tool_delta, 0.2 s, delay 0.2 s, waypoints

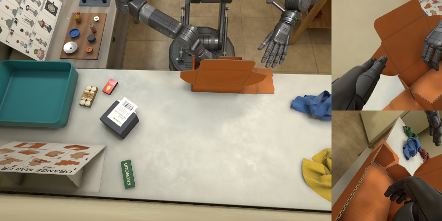R 155 888 543, -1 97 -23, 99 -2 -15, 66, tips 15 6 124, 21 87 125, 4 87 125, -12 88 122, -27 86 110. L 384 812 586, -31 92 -25, 30 34 89, 30, tips 56 -104 75, 27 -143 97, 4 -154 102, -18 -145 97, -40 -123 85. Base. Camera 1709, -4 93 38, 100 4 0

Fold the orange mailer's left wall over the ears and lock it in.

R505499555500499500501t500501500i500500500m500500500r500500500l499504499 L500500500500500500501t500500500i500501501r500500500 B500500500
